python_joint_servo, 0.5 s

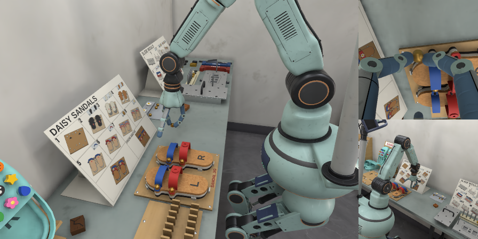R joints -1 18 116 6 34 -146, 413 24 96, 3 6 -100, -79 61 2, 78, tips 0 -16 146, 12 8 146, -96 56 128. Torso joints 203. Base. Camera 201 724 587, 21 -81 -54, -97 -24 -1
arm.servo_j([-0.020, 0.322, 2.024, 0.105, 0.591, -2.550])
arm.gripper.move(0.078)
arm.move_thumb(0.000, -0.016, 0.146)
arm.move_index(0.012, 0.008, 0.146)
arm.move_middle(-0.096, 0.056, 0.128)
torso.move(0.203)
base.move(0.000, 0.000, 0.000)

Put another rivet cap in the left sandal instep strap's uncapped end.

arm.servo_j([-0.305, 0.251, 2.113, 0.021, 0.573, -2.291])
arm.gripper.move(0.064)
arm.move_thumb(0.000, -0.012, 0.144)
arm.move_index(0.008, 0.004, 0.144)
arm.move_middle(-0.097, 0.057, 0.126)
